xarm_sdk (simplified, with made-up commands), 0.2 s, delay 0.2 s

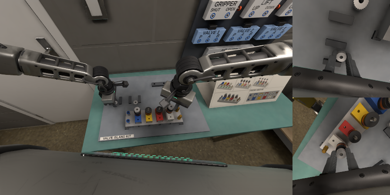R 323 -95 935, 0 0 -100, 45 89 0, 25. L 372 200 846, 0 0 -100, -99 -15 0, 24. Base. Head 4 57. Camera 110 5 1329, 54 4 -84, 7 -100 0
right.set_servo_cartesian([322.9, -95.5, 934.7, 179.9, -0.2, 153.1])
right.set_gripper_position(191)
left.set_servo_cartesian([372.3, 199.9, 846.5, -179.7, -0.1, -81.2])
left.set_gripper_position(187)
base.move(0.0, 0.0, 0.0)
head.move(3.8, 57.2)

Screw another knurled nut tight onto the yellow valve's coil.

right.set_servo_cartesian([322.9, -95.4, 934.7, 180.1, 0.1, 97.6])
right.set_gripper_position(3)
left.set_servo_cartesian([372.2, 199.9, 846.6, -179.7, -0.2, -81.2])
left.set_gripper_position(10)
base.move(-0.1, 0.0, 0.0)
